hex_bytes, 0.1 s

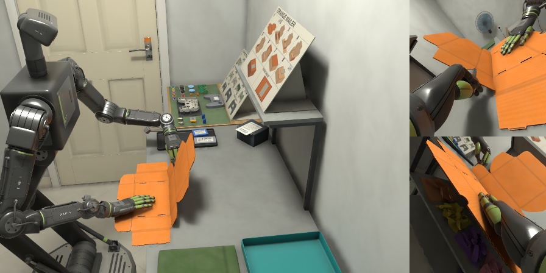R -300 1140 1252, 37 91 15, 71 -39 59, 29, tips 53 105 74, 27 144 96, 4 153 102, -17 145 97, -40 123 85. L -151 1053 1500, 13 88 -46, -24 47 85, 0, tips 13 -68 113, 19 -45 121, 5 -41 120, -12 -51 122, -28 -53 109. Base. Camera 1850, -1 52 86, 100 1 0

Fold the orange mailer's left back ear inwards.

800800800800800800DA980D7F77FF8008008008008008008008008008008008008A67EA7EF800804810FFF800800800800800800800800800800800800800800800800800800
